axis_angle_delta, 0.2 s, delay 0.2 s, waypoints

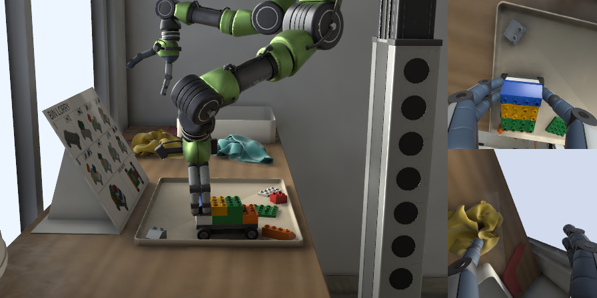R 623 -368 254, 58 -5 -81, 78 -25 57, 126, tips 0 -75 146, 12 74 147, -12 74 147. L 402 426 75, -4 1 -100, 12 -99 -2, 57, tips 0 36 145, 12 -38 147, -12 -38 147. Base. Camera 327 1616 453, 2 -98 -22, -100 -2 1

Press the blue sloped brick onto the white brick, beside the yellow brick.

right position: 0.0 -0.1 0.0; rotation: 0.19 0.05 0.98 0.6; index: 0.0 0.0 0.0; middle: 0.0 0.0 0.0
left position: 0.0 -0.1 0.2; gripper: 4.2; thumb: 0.0 -3.5 -1.2; index: 0.0 3.0 -0.8; middle: 0.0 3.0 -0.8
base: 0.0 0.0 0.0
